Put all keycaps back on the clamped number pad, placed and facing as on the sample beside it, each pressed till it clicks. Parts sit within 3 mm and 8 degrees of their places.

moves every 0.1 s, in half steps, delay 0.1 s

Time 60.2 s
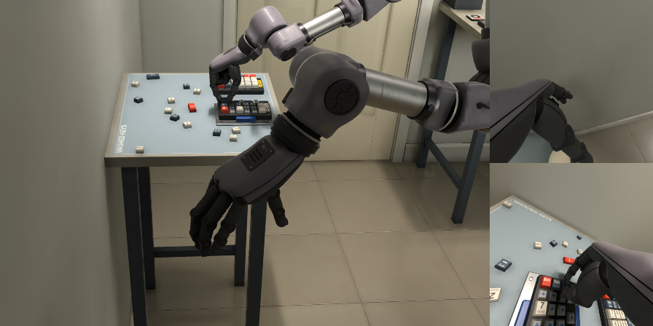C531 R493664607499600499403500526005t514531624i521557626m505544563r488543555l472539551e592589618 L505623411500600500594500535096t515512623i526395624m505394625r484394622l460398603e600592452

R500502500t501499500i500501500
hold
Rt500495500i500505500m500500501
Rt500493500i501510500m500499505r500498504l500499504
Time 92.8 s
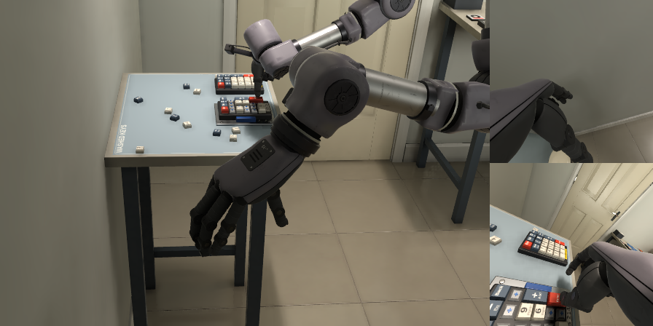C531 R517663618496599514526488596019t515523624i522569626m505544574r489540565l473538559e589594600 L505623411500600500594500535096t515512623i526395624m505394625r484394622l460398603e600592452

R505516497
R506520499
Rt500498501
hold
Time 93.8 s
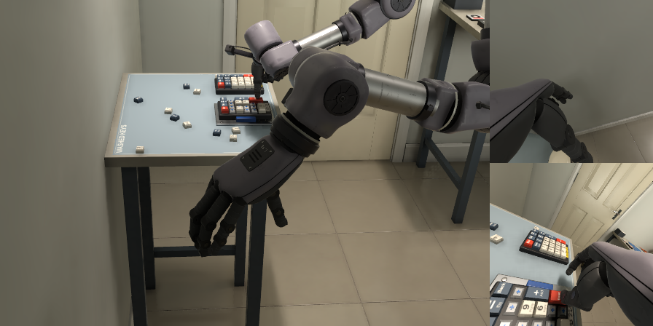C531 R517664618496599513526489596017t516524624i522569626m505544574r489540566l473538559e589594600 L505623411500600500594500535096t515512623i526395624m505394625r484394622l460398603e600592452

R476478540477468490500t500499500
R460486566482444491500t500502499
R448494581494422497500t500503499
R444498588500412500500
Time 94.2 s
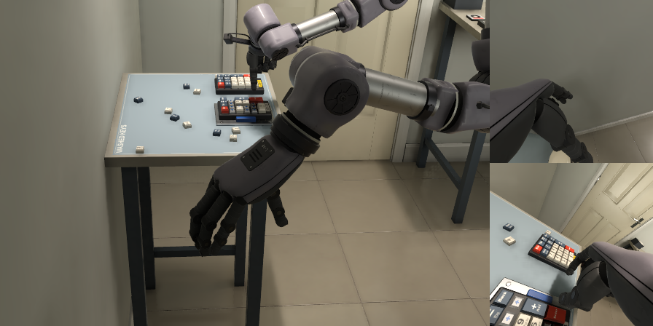C531 R512660626500600500501500600020t515521625i522569626m505544574r489540566l473538559e589591615 L505623411500600500594500535096t515512623i526395624m505394625r484394622l460398603e600592452

R441500591500410500500
R443500590498414501500
R441500591499412503500
R442506589501414502500
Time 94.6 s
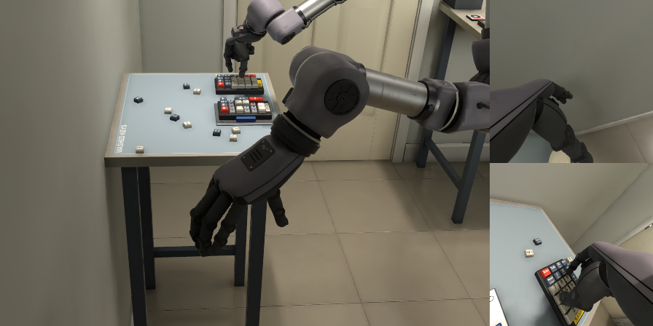C531 R499660645501600500440500580018t515523624i522569626m505544574r489540566l473538559e585576646 L505623411500600500594500535096t515512623i526395624m505394625r484394622l460398603e600592452

R448514581500420500500
R462526561498440501500
R476534541498460501500
R490534519498480501500
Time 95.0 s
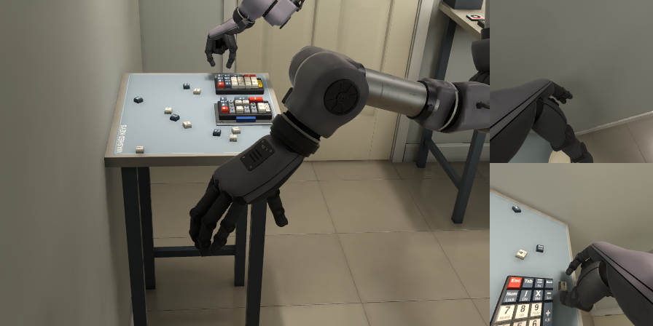C531 R488663662500600500407500536018t515523624i522569626m505544574r489540566l473538559e573563663 L505623411500600500594500535096t515512623i526395624m505394625r484394622l460398603e600592452

R497526504
R500514500
hold
hold
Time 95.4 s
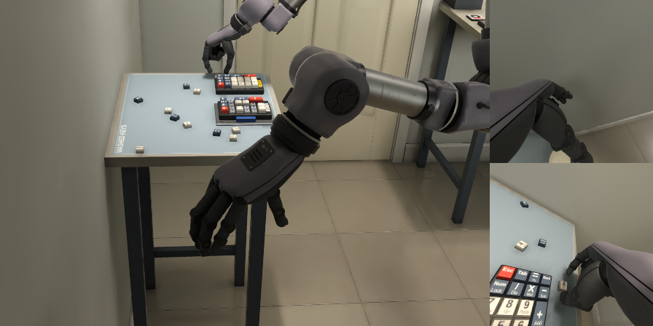C531 R487669664500600499404500527018t515523624i522569626m505544574r489540566l473538559e571567660 L505623411500600500594500535096t515512623i526395624m505394625r484394622l460398603e600592452

hold
hold
R499514498t500503500i500496500
R499526498t500505500i500495500
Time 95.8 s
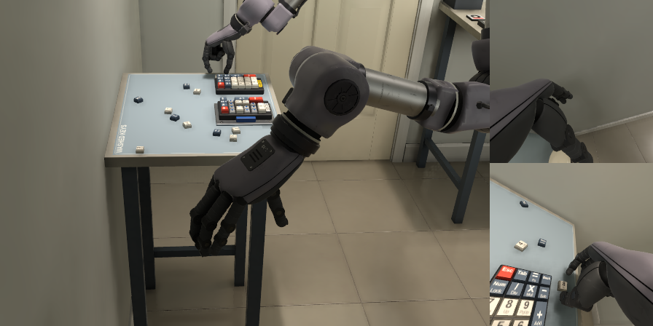C531 R487669664500600500404500527018t515523624i522569626m505544574r489540566l473538559e571567660 L505623411500600500594500535096t515512623i526395624m505394625r484394622l460398603e600592452

R501520497503500501500t500505500i500495500
R500508500t500505500i500494500
R499502503500500500500t500504500i500494500
Rt500504500i500494500
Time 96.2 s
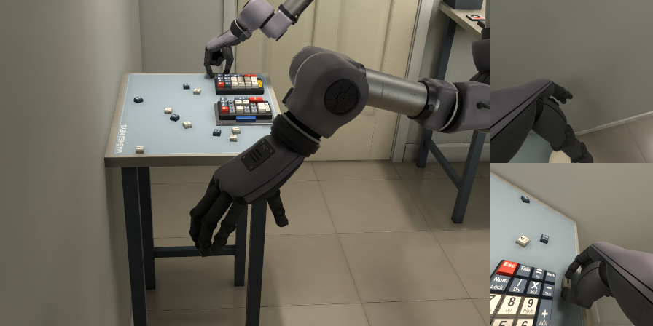C531 R487673664500600501404500527008t515529624i522562626m505544574r489540566l473538559e571571656 L505623411500600500594500535096t515512623i526395624m505394625r484394622l460398603e600592452

Rt500505500i500494500
Rt500503499i500496499
Rt501507498i500493497m500500498r500501498l500500499
Rt501511496i499489495m500500497r500500497l500500497
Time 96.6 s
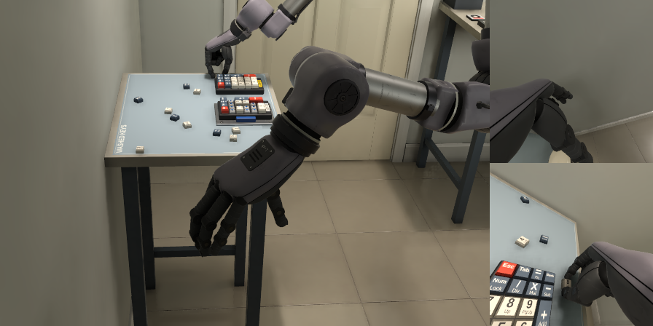C531 R487673664500600500404500527005t515531625i521559626m505544574r489540566l473538559e571571656 L505623411500600500594500535096t515512623i526395624m505394625r484394622l460398603e600592452

Rm500500497r500500497
Rt502512497i499489496m500500497r500500497l500500498
R502494499m500500497r500500497l500500498
R502484499m500500497r500500497l500500498
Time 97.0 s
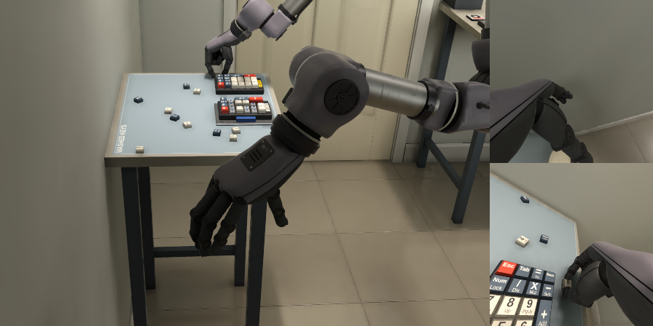C531 R487673664500600500404500527003t514532624i521558625m505544570r489540562l473538556e571571656 L505623411500600500594500535096t515512623i526395624m505394625r484394622l460398603e600592452

R500470500i499489496m500500497r500500497l500500498
R499460498
R505452479m500500497r500501498l500501498
R512454453
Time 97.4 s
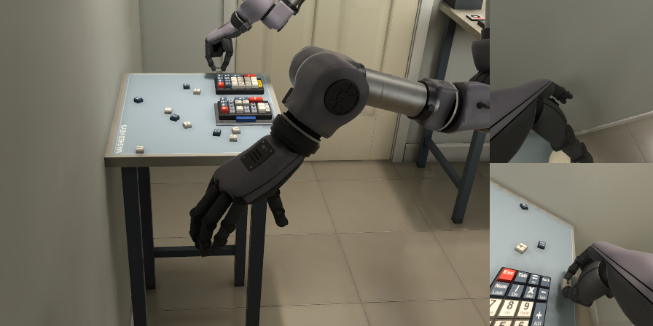C531 R487665663500600500404500527003t514533624i521558625m505544567r489540558l473538554e572565661 L505623411500600500594500535096t515512623i526395624m505394625r484394622l460398603e600592452

R521472419t503511497m500500497r500501498l500501498
R528492393500498500500
R533500377
R531500378m500501499r500502499l500501499
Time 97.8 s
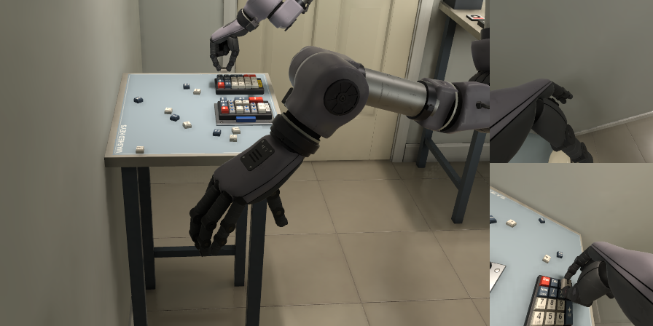C531 R492660645500600500404499527003t514533624i521558625m505544564r488541556l473539552e578564660 L505623411500600500594500535096t515512623i526395624m505394625r484394622l460398603e600592452

R531500378
R531502382499498498500
R530500383
R527500391
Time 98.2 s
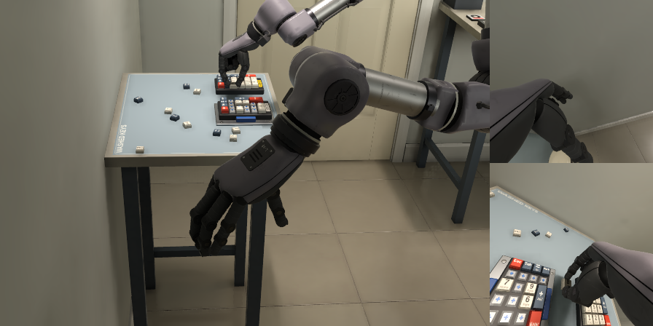C531 R499660618500600501403500526004t514533624i521558625m505545563r488543555l472540551e593579637 L505623411500600500594500535096t515512623i526395624m505394625r484394622l460398603e600592452

R520506417
R512512449
R507516478
R502516495498498501500
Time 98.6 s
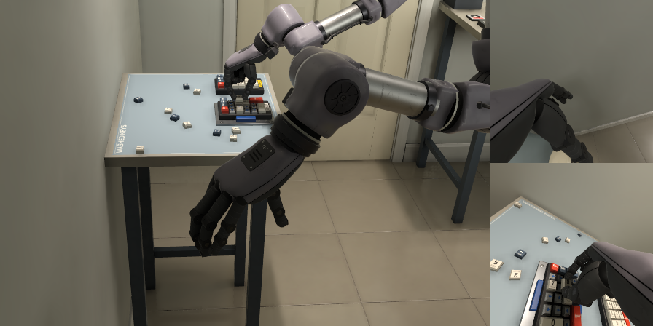C531 R503662603500600501403500526004t514533624i521558625m505545563r488543555l472540551e601585614 L505623411500600500594500535096t515512623i526395624m505394625r484394622l460398603e600592452

R500510500
R501504502
hold
hold
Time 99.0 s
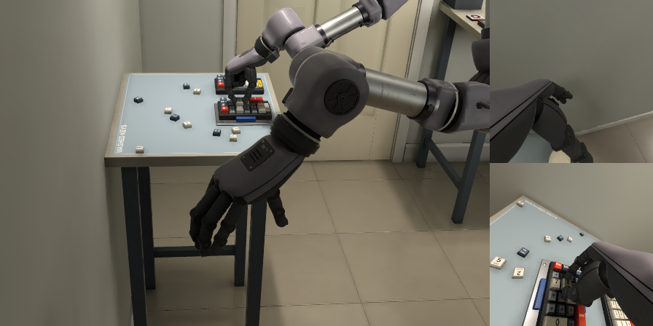C531 R503664603500600500403500525004t514533624i521558625m505545563r488543555l472540551e601585613 L505623411500600500594500535096t515512623i526395624m505394625r484394622l460398603e600592452

hold
R498502501500502500500t502506498i500494498
R497506499t500499500i500499500
R497506499i500501500
R500504500
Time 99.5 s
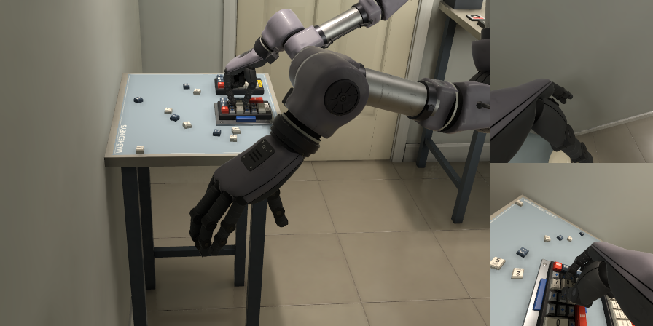C531 R503664603500600500403500526006t514531624i521559626m505545563r488543555l472540551e600586613 L505623411500600500594500535096t515512623i526395624m505394625r484394622l460398603e600592452

Rt500500499i500501500
Rt500499500i500501500
Rt500495500i500505500m500500501
Rt500492500i501509499m500499505r500498505l500499504
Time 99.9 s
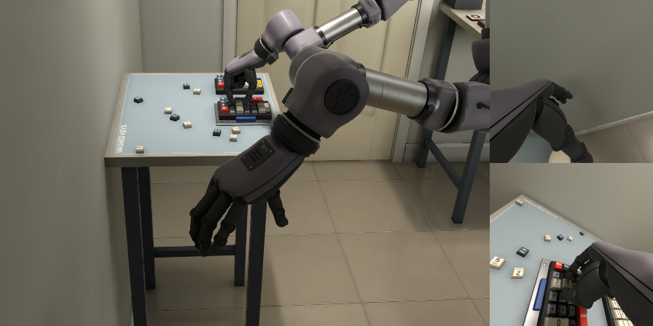C531 R503665603500600500403500526008t514530624i522561626m505545563r488543555l472540551e600586613 L505623411500600500594500535096t515512623i526395624m505394625r484394622l460398603e600592452

R496492502502500504500i501508500m500500506r500499505l501498505
R493484504503500510500t501497500m500500506r500499505l501498506
R482486509498500517500m500500506r500499505l500499504
R473494514490500521500m500499505r500499505l500500503
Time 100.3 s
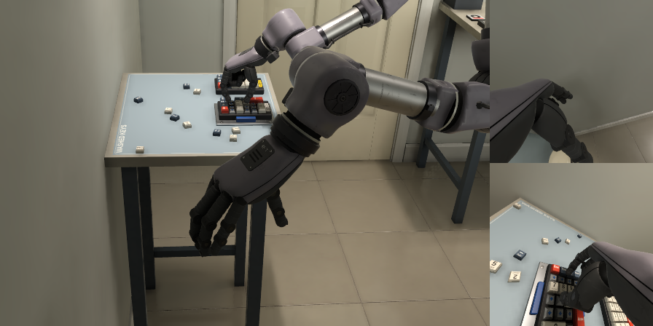C531 R502662603495600501404495526019t515523624i522569626m505544570r488542561l473537557e601585613 L505623411500600500594500535096t515512623i526395624m505394625r484394622l460398603e600592452

R479502511r500499504l500500502
R493508504497500506500
R500512496499500503500
R504514498
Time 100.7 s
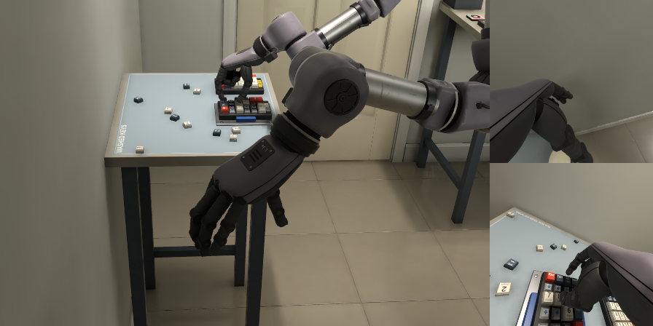C531 R498663605486599497404488526018t515523624i522569626m505543574r489540566l473537559e599585619 L505623411500600500594500535096t515512623i526395624m505394625r484394622l460398603e600592452

R504516500
R504520500
R504520500
hold
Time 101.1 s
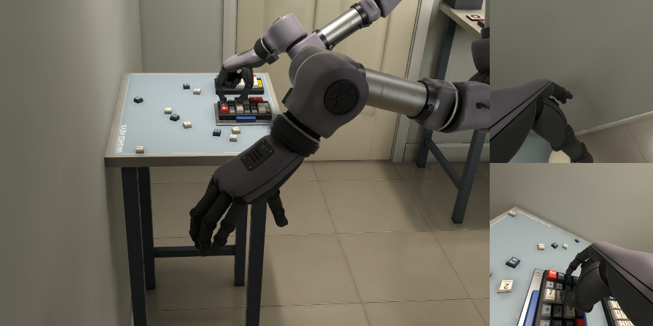C531 R498664605487599496404488526016t515525623i522569626m505543574r489540566l473537559e599585618 L505623411500600500594500535096t515512623i526395624m505394625r484394622l460398603e600592452

Rt499497502
Rt499496502
R500514500
R498502501t499495502
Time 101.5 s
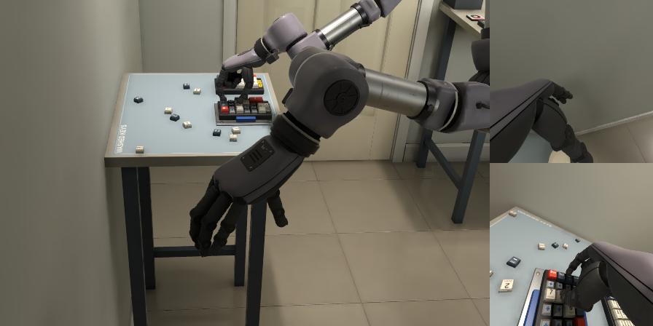C531 R499664604487599496404489526015t515526624i522569626m505543574r489540566l473537559e599585618 L505623411500600500594500535096t515512623i526395624m505394625r484394622l460398603e600592452

R492488502502502499500t499494502
R472480503507504487500
R453478500508506476500t500499500
R427486495505508479500t501502499
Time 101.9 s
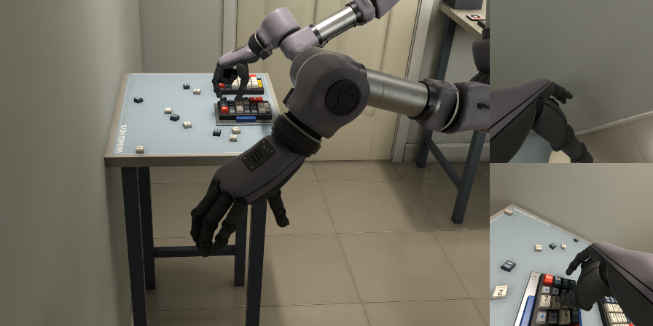C531 R495661605494600499404494528021t514520626i522569626m505543574r489540566l473537559e597586618 L505623411500600500594500535096t515512623i526395624m505394625r484394622l460398603e600592452

R411496497503510492500
R403506501502510499500
R402516501500510500500t500501500
R403526501500512500500
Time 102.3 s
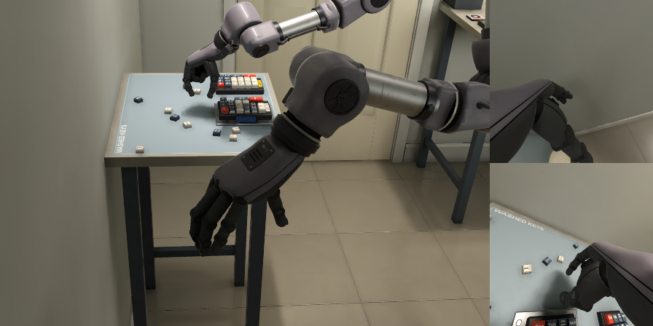C531 R476661605500600500406500535019t515523625i522569626m505543574r489540566l473537559e579595615 L505623411500600500594500535096t515512623i526395624m505394625r484394622l460398603e600592452

R409532502500512500500
R433530501500508500500
R460524501501504502500
R482514500
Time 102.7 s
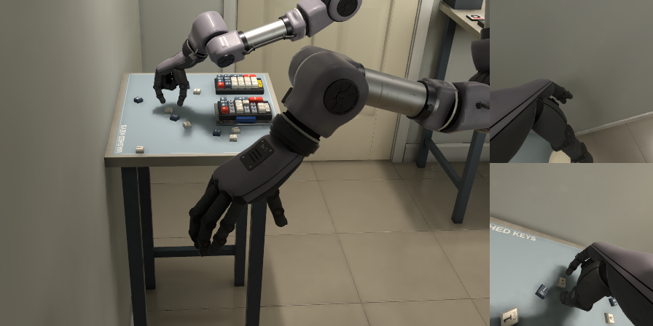C531 R459668605500600499409501541018t515523625i522569626m505543574r489540566l473537559e560599610 L505623411500600500594500535096t515512623i526395624m505394625r484394622l460398603e600592452

hold
R500500500
hold
hold
R500514500t500504500i500496500
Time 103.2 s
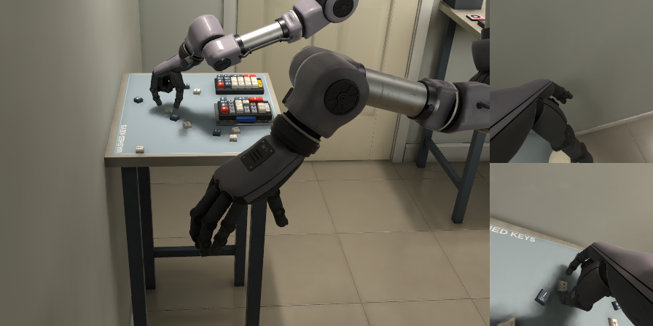C531 R457669605500600500409500542018t515523625i522569626m505543574r489540566l473537559e558599609 L505623411500600500594500535096t515512623i526395624m505394625r484394622l460398603e600592452

R500524500t500506500i500495500
R500520500t500506500i500494500
R500508500t500505500i500494500
R500504500t500505500i500494500
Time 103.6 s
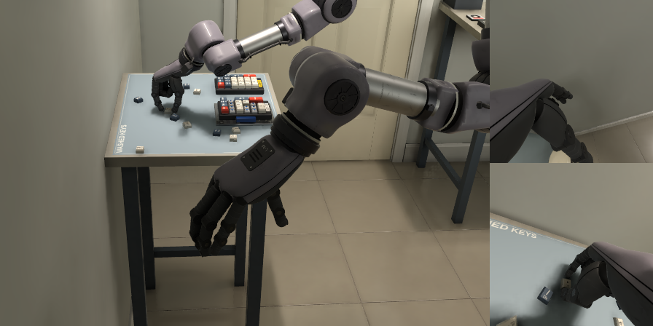C531 R457672605500600500409500542009t515529625i522564626m505543574r489540566l473537559e557599608 L505623411500600500594500535096t515512623i526395624m505394625r484394622l460398603e600592452

Rt500505500i500494500
Rt500501500i500498500
Rt501505498i500495498
Rt501510497i499491496m500500497r500500497l500500498
Rt501513496i499488495
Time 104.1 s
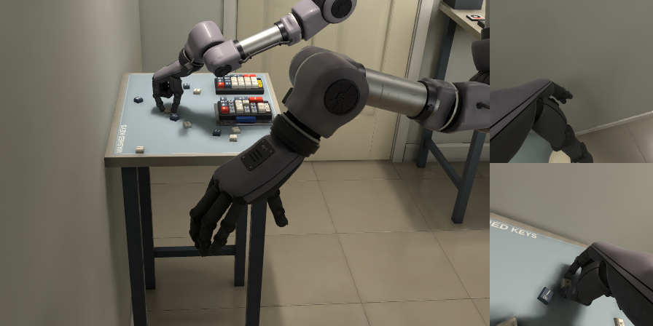C531 R457673605500600500409500542005t515532625i522560626m505543574r489540566l473537559e557599608 L505623411500600500594500535096t515512623i526395624m505394625r484394622l460398603e600592452

Rt501512496i499489496m500500497r500500497l500500497
R500498500m500500497r500500497
R500494500t503511497m500500497l500500498
R504486500i499489496m500500497r500500497l500500498
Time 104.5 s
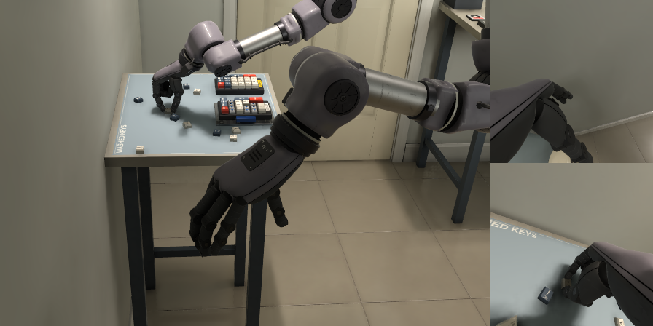C531 R457673605500600500409500542002t514534624i521559625m505543570r489540562l473537556e557600608 L505623411500600500594500535096t515512623i526395624m505394625r484394622l460398603e600592452

R522472502
R545460504502498499500m500500497r500501497l500501498
R579454504502494499500
R605452507499490498500m500500497r500501498l500501498
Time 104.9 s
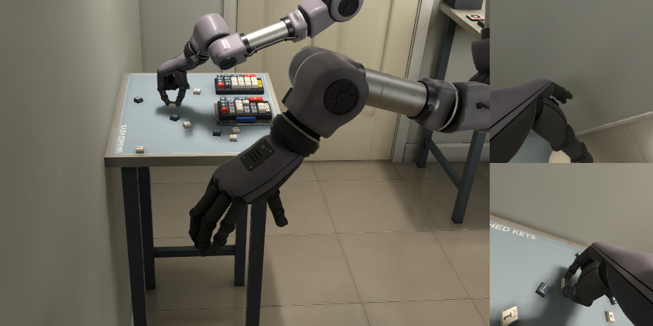C531 R462667606500600500409500541003t514533624i521559625m505543566r488541559l473538554e563599610 L505623411500600500594500535096t515512623i526395624m505394625r484394622l460398603e600592452

R619470508499490498500
R619490508500490500500t503511497m500501498r500501499l500501498
R615502505500490500500
R618502506499490498500
